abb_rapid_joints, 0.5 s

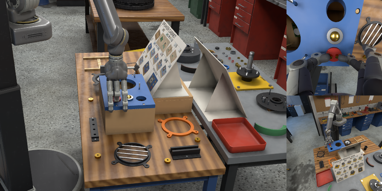R joints 62 45 -9 106 2 34 30, 244 -502 956, -1 -2 -100, -46 -89 2, 21, tips 0 -24 157, 30 95 177, 0 20 160, -30 94 176. Torso joints 918. Base. Camera -520 -1633 1694, 56 68 -47, 79 -61 5
MoveAbsJ [61.9,44.8,-9.2,105.5,2.3,34.4,30.3], vmax, fine, tool0;
g_MoveTo 21.3;
Set_thumb [0.0,-24.2,157.1];
Set_index [30.3,94.9,176.6];
Set_middle [0.0,20.4,159.9];
Set_ring [-30.3,94.5,176.1];
Set_torso [917.7];
Set_base [0.0,0.0,0.0];

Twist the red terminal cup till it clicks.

MoveAbsJ [61.8,44.5,-9.3,105.6,2.2,34.5,30.3], vmax, fine, tool0;
g_MoveTo 6.6;
Set_thumb [0.0,-0.3,142.6];
Set_index [30.3,94.8,176.7];
Set_middle [0.0,-17.6,131.8];
Set_ring [-30.3,94.1,176.3];
